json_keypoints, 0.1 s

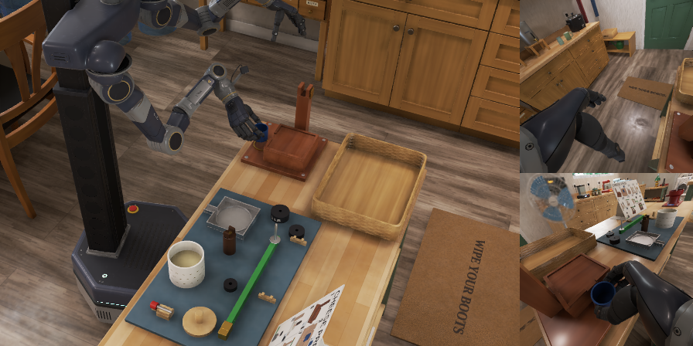R 471 64 86, 69 10 -72, 16 -99 1, 46, tips 15 17 124, 21 78 126, 4 78 125, -12 72 122, -27 74 109. L 523 349 292, 18 -27 -95, -82 -57 1, 96, tips 15 12 123, 21 -106 124, 4 -106 125, -13 -107 122, -28 -104 102. Base. Camera 695 -1633 1450, -9 73 -68, 99 15 3
{"right": {"points": [388.8, 51.7, 172.6, 466.1, 96.8, 86.1, 476.5, 31.6, 86.5], "thumb": [14.9, 16.6, 124.3], "index": [21.3, 77.5, 125.7], "middle": [3.6, 77.8, 125.4], "ring": [-12.5, 72.1, 121.6], "little": [-27.3, 74.1, 109.4]}, "left": {"points": [502.2, 381.7, 405.5, 475.5, 316.0, 292.6, 571.0, 381.8, 291.4], "thumb": [15.0, 12.0, 123.1], "index": [21.1, -105.6, 124.2], "middle": [4.0, -106.2, 125.3], "ring": [-12.6, -106.9, 121.5], "little": [-28.1, -104.4, 102.2]}, "base": [0.0, 0.0, 0.000]}

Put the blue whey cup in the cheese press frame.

{"right": {"points": [394.8, 50.6, 156.8, 473.1, 89.1, 70.5, 481.4, 38.5, 70.7], "thumb": [15.9, 29.7, 122.3], "index": [20.8, 68.7, 124.6], "middle": [4.0, 72.0, 124.8], "ring": [-12.5, 71.8, 121.6], "little": [-27.2, 74.6, 109.4]}, "left": {"points": [502.6, 381.3, 405.2, 475.9, 315.7, 292.2, 571.5, 381.5, 291.0]}, "base": [0.0, -0.1, 0.000]}
